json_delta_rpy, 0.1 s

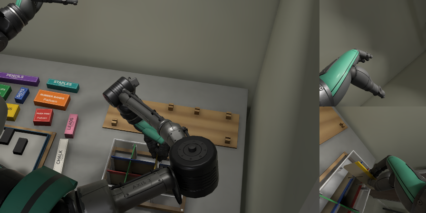R 417 -247 144, -28 -12 -95, 32 -95 3, 0, tips 15 38 124, 24 52 125, 6 53 126, -10 41 59, -22 41 53. L 502 32 555, 58 -81 12, -78 -59 -23, 96, tips 15 12 123, 21 -106 124, 4 -106 125, -13 -107 122, -28 -104 102. Camera -200 -545 1158, 58 28 -76, 45 -89 2

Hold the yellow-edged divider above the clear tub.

{"right": {"position": {"x": -0.7, "y": 0.6, "z": -3.3}}}
